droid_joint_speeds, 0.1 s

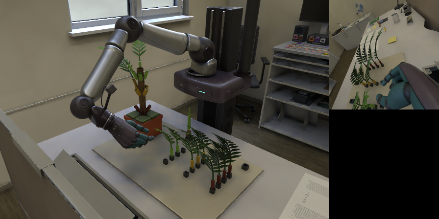R joints 20 71 36 65 8 88 -47, 484 107 198, -86 6 -50, 21 95 -25, 11, tips 15 29 124, 16 65 126, 7 44 74, -10 41 66, -21 39 60. Torso joints 724. Base. Camera 975 681 673, -63 -63 -45, -71 71 -1

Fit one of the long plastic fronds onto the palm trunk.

[-0.44, 0.46, 0.11, -0.29, 0.02, -0.07, -0.11, 0.89, 0.000, 0.000, 0.000, 0.000, 0.000, 0.000, 0.000, 0.000, 0.000, 0.000, 0.000, 0.000, 0.000, 0.000, 0.000, 0.000, 0.000, 0.000, 0.00]
